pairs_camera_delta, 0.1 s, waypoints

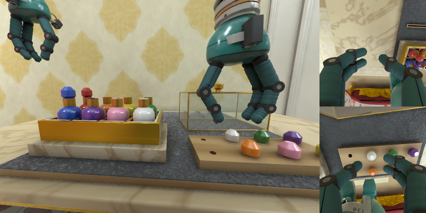R 135 13 192, 9 99 13, 99 -8 -9, 39, tips 0 -29 145, 12 28 147, -12 28 146. L -339 -145 297, 1 99 14, 100 1 -9, 22, tips 0 20 145, 12 -19 146, -12 -19 147. Base. Head 5 8. Camera 918, 0 -99 -14

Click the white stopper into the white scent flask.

R: position x=+0 y=+0 z=+0 thumb thumb_x=+0 thumb_y=+0 thumb_z=+0 index index_x=+0 index_y=+0 index_z=+0 middle middle_x=+0 middle_y=+0 middle_z=+0 | L: position x=+1 y=+0 z=+0 grip=-1 thumb thumb_x=+0 thumb_y=-1 thumb_z=+0 index index_x=+0 index_y=-1 index_z=+0 middle middle_x=+0 middle_y=+0 middle_z=+0 | base forward=+0 left=+0 turn_left=+0.0 | head pan=-0.1 tilt=+0.0
